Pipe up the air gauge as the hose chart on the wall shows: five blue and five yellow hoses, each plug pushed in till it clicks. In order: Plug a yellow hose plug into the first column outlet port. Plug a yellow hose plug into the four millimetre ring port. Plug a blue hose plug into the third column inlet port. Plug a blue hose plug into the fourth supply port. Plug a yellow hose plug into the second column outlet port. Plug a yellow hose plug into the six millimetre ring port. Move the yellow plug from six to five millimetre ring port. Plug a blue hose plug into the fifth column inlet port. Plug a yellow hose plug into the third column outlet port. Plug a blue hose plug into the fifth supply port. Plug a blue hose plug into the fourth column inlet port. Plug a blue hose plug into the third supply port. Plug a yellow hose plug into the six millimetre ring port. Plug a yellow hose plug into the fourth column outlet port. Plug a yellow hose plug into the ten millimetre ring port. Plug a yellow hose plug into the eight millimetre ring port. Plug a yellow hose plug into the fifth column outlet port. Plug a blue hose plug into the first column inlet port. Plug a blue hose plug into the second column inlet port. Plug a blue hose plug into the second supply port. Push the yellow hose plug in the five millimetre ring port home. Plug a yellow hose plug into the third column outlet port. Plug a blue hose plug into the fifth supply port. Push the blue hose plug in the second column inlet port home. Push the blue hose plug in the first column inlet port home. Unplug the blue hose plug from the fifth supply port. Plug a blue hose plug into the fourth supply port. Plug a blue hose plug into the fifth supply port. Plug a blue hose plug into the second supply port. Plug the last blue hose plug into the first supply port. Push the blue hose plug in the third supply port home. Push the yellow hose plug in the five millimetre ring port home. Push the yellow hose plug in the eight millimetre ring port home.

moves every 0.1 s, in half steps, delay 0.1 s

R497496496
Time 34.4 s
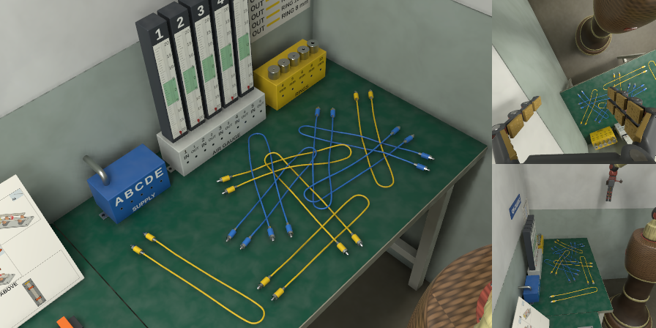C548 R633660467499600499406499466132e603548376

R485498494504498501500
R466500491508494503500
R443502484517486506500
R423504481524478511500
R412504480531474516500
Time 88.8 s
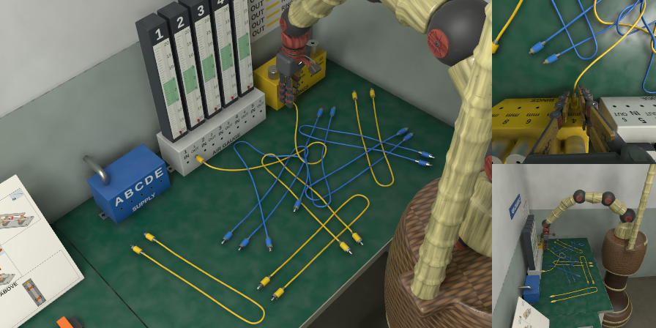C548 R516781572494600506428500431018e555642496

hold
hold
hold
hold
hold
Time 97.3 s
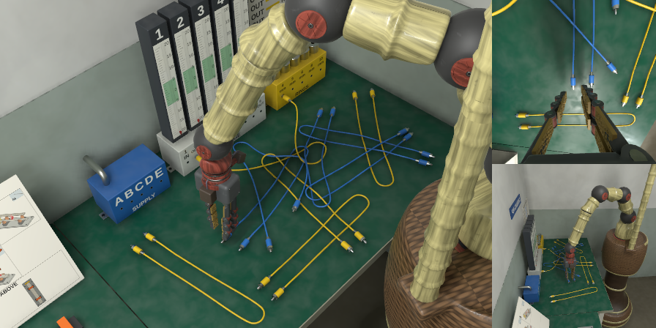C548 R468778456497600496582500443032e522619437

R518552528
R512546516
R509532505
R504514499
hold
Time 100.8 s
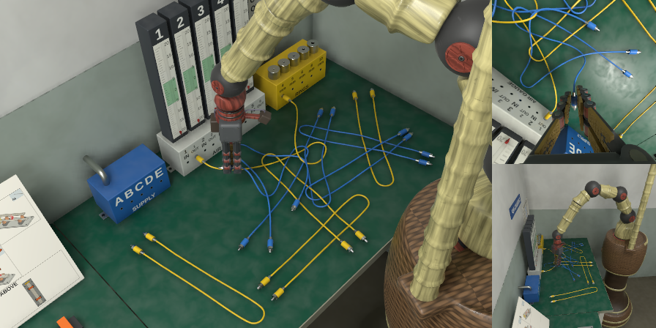C548 R475767497494600500494500400012e532616456

R510498573502560500500
R508504574502558500500
R505512576502556502500
R500522575502554502500
R494538559502542500500
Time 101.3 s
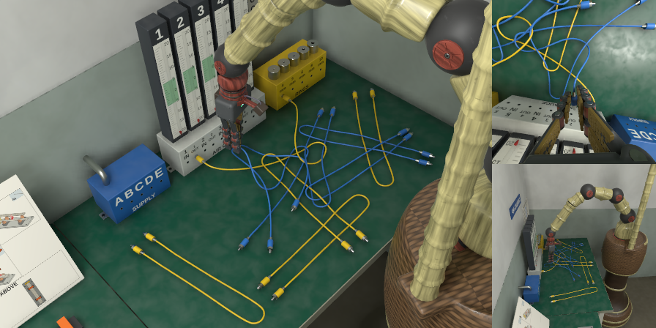C548 R476770518495600503442500419012e533622466

R490546542502528500500
R489544526502516502500
R492532513
R497514505
R500502500
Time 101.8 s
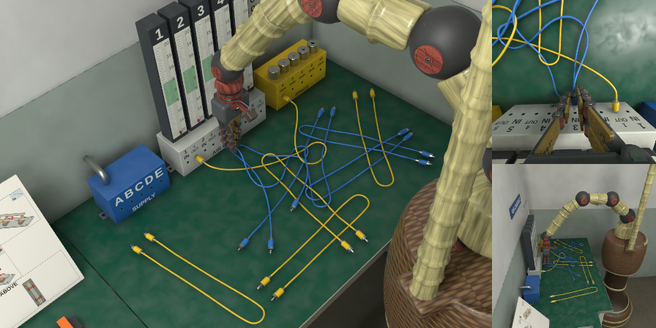C548 R474781528496600504427500431012e530636473

hold
hold
hold
hold
hold
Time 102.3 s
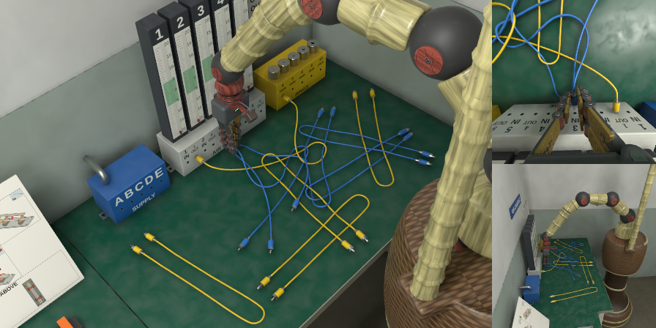C548 R474782528496600504428500431012e529636473

hold
hold
hold
hold
hold
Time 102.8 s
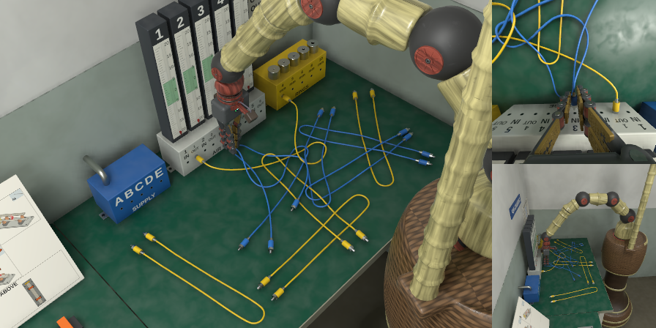C548 R474782528496600504428500431012e529636473

R498496502498500500500
R495494505498498498500
R493494507
R491496509500500500500
R491494511
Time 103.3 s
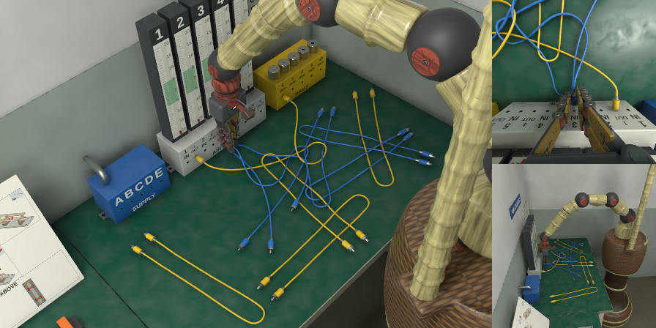C548 R472781529497600503428500430012e529638474

R488492514
R486492516
R482490519
R484490518
R488492514
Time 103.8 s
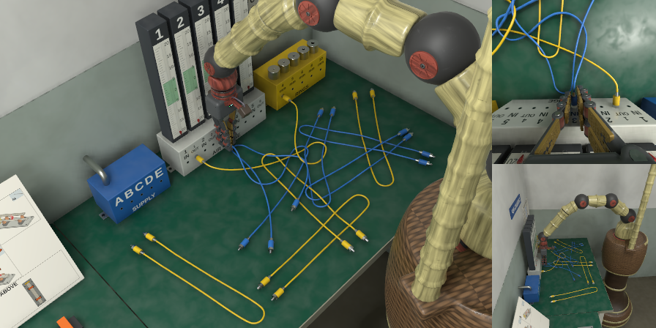C548 R470781531498600502428500431012e528641475

R498494502
R505496495
hold
R505494495
R505494495
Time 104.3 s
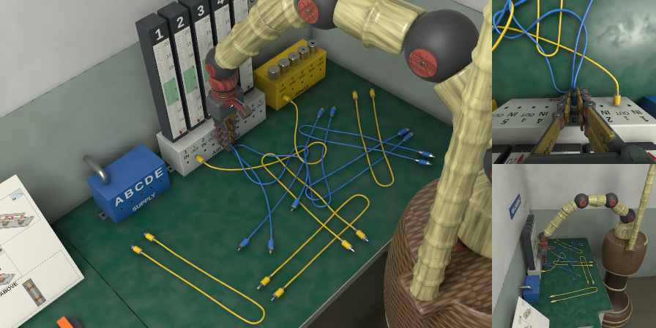C548 R470782531497600503428500431012e528640475

hold
hold
hold
hold
hold
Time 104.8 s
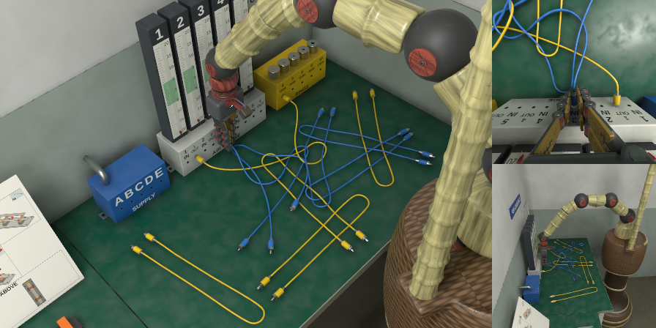C548 R470782531497600503428500431012e528639475

R505494495500500500510e490510512
R505494495500500500506e490510512
hold
hold
hold
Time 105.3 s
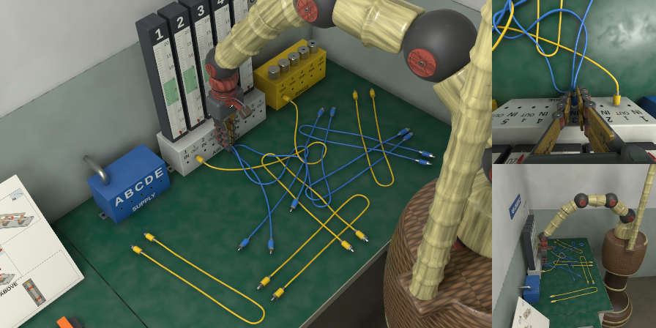C548 R470781531497600503428500431012e528639475

hold
hold
hold
hold
hold
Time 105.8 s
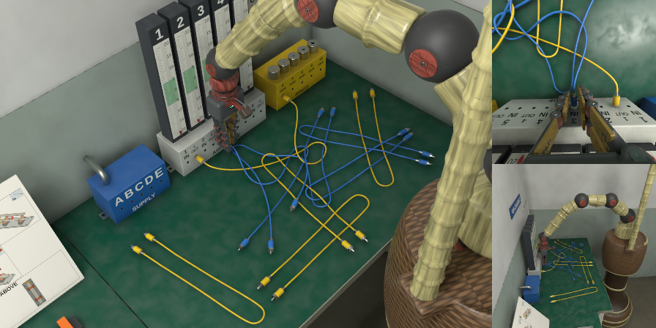C548 R471781530497600503428500431018e528639475

hold
hold
hold
hold
hold
